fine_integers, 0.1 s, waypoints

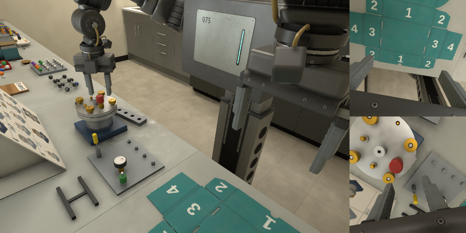R 454 -210 198, 0 0 -100, -76 65 0, 47. L 423 345 324, 0 0 -100, 0 -100 0, 110. Base. Camera 697 438 517, -56 -63 -53, -76 65 3
45432,-21030,19757,13177,-28513,2,4668,42274,34480,32381,-31407,-10,-18,11000,0,0,0

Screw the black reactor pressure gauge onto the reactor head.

47337,-15116,16444,21920,-22486,2,4668,42401,34478,32318,-31418,-11,-3,11000,3,1,1
